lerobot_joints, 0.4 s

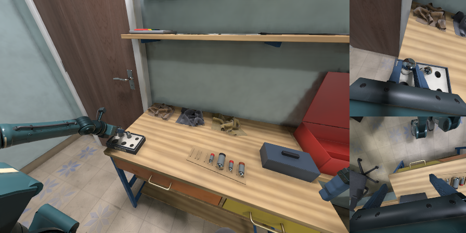R joints 100 75 -88 122 99 -98 48, 362 -316 997, 0 0 -100, 0 100 0, 110. L joints 87 86 -113 96 64 -20 -151, 504 511 850, 71 1 -70, 1 -100 0, 29. Torso joints 365. Base. Head 20 34. Camera 112 30 1311, 77 28 -57, 34 -94 0
{"right_j1.pos": 100.5, "right_j2.pos": 74.8, "right_j3.pos": -88.4, "right_j4.pos": 122.1, "right_j5.pos": 98.6, "right_j6.pos": -98.4, "right_j7.pos": 47.9, "right_grip.pos": 100, "left_j1.pos": 86.7, "left_j2.pos": 86.2, "left_j3.pos": -113.2, "left_j4.pos": 95.7, "left_j5.pos": 64.4, "left_j6.pos": -20.2, "left_j7.pos": -151.3, "left_grip.pos": 27, "t1.pos": 364.6, "forward.pos": 0.0, "left.pos": 0.0, "turn_left.pos": 0.0, "pan.pos": 20.1, "tilt.pos": 34.4}

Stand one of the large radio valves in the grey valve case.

{"right_j1.pos": 100.5, "right_j2.pos": 74.7, "right_j3.pos": -88.4, "right_j4.pos": 122.0, "right_j5.pos": 98.6, "right_j6.pos": -98.5, "right_j7.pos": 48.0, "right_grip.pos": 100, "left_j1.pos": 85.0, "left_j2.pos": 85.2, "left_j3.pos": -113.7, "left_j4.pos": 94.6, "left_j5.pos": 61.7, "left_j6.pos": -18.2, "left_j7.pos": -148.3, "left_grip.pos": 24, "t1.pos": 364.7, "forward.pos": -0.2, "left.pos": 0.1, "turn_left.pos": 0.0, "pan.pos": 20.1, "tilt.pos": 34.4}
